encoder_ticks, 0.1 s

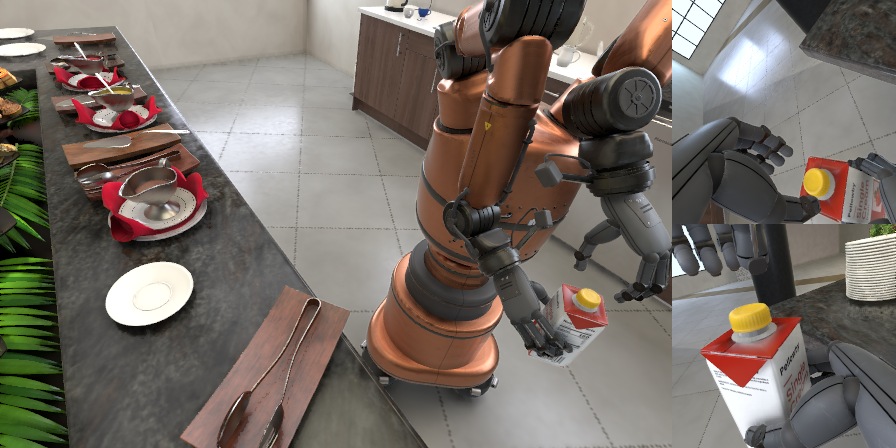R joints -8 64 -20 116 -34 -63 70, 520 -39 116, 22 83 -51, 96 -27 -2, 51, tips 12 8 104, 18 71 106, 3 71 105, -11 71 103. L joints -40 53 -9 92 118 -51 -68, 521 -41 236, 0 0 -100, -81 -59 0, 43, tips 13 -12 105, 18 -68 106, 3 -68 105, -10 -68 102. Torso joints 277. Camera 860 -376 564, -76 -3 -65, -10 99 6
1958,2776,1821,3367,1658,1332,2846,51,12,8,104,18,71,106,3,71,105,-11,71,103,1594,2651,1943,3097,3395,1463,1278,43,13,-12,105,18,-68,106,3,-68,105,-10,-68,102,277

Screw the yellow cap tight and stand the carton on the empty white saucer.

1957,2774,1820,3370,1658,1331,2845,36,14,18,104,18,64,106,3,69,105,-11,69,103,1599,2680,1935,3103,3372,1490,1312,36,13,-15,104,18,-65,105,3,-66,105,-10,-66,102,277
